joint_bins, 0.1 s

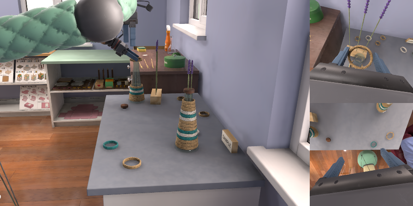R joints 104 28 -85 99 -76 99 -107, 740 -2 414, 0 0 -100, 0 -100 0, 110. L joints 95 71 -99 108 59 -36 -142, 877 423 263, 79 -23 -57, -28 -96 -1, 71. Torso joints 627. Base. Camera 462 -1205 574, 29 90 -33, 95 -31 0

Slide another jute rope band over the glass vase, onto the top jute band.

128 128 128 128 128 128 128 255 123 128 128 128 122 132 132 141 128 128 128 128
